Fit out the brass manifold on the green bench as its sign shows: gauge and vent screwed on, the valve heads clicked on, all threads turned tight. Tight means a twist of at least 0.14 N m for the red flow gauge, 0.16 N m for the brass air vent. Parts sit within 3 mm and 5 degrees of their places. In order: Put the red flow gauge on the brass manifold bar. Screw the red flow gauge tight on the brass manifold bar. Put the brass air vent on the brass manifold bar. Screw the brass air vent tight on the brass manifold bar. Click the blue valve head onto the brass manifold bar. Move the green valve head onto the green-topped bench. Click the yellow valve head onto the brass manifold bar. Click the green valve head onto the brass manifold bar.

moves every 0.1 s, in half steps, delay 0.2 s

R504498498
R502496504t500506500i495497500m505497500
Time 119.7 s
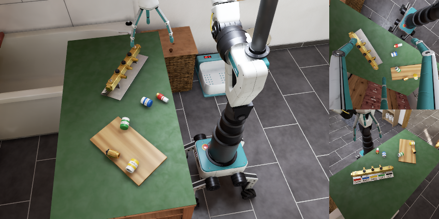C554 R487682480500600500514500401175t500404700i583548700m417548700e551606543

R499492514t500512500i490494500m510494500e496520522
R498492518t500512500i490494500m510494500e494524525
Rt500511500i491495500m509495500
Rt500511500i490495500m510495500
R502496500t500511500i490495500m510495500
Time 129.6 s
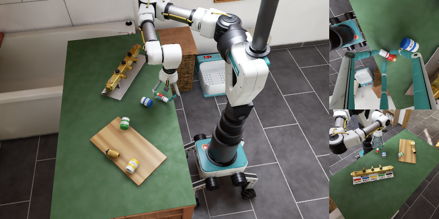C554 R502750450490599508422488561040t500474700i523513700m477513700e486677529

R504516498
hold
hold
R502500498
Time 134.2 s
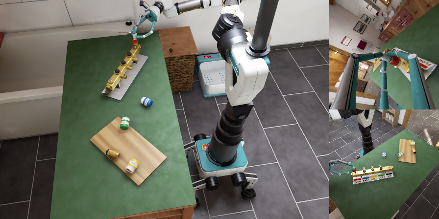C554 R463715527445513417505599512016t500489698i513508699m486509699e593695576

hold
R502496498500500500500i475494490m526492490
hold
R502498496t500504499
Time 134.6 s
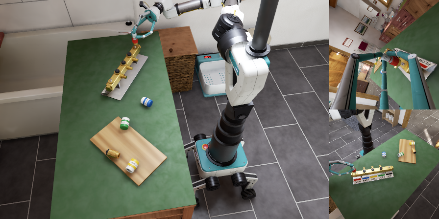C554 R463716528445512417506599510016t500489698i513508699m486509699e593695576

R497500494498500498500
R493502493498500496500
R493506495498500496500
R496508496
R500510498500500498500
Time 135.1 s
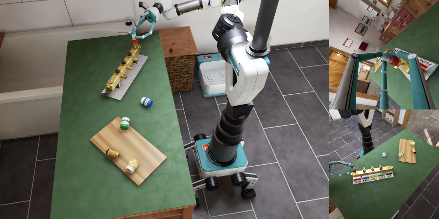C554 R462716527445511417507599509017t500489698i513508699m486509699e592695576

R502510498
R504510498
R504510498
R504510498
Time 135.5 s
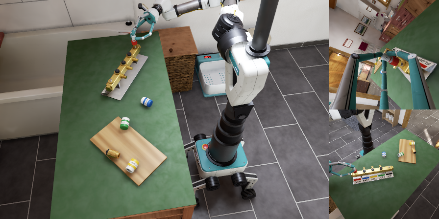C554 R462718527445512417508599509017t500489698i513508699m486509699e591695576

R502510498
R502510498
R502510498t500503499e496512498
R504512496e496512498
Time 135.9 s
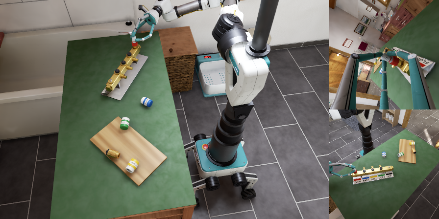C554 R462721527445512417508599509017t500489698i513508699m486509699e591695576

R502496498t500507498i472494489m529492488e498500500
R502494498t500510497i470494488m531492487
hold
Ri471495489m528494489
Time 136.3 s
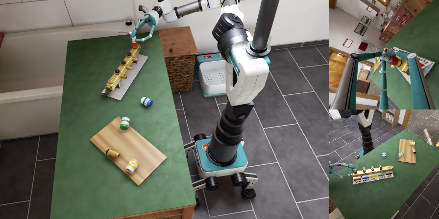C554 R462721527445511417508599508017t500486699i514506699m486507699e590696576

Ri472495489
hold
Rt500507498i475492490m525491490
Rt500503499i487497496m513497496
Rt500499500i500500501m500500501
Ri501501500m499501500
Rt500498500i501501500m499501500
Rt500498500i501501499m499501499
Rt500497500i502502500m498502500
Rt500490500i508506500m492505500
Rt500489500
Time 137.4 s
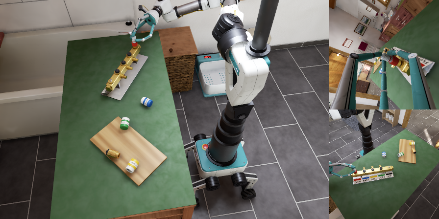C554 R462721527445512417508599509021t500486699i516508699m484509699e590696576

Rt500492501i505504500m495503500
Rt500497501
hold
Rt500499500
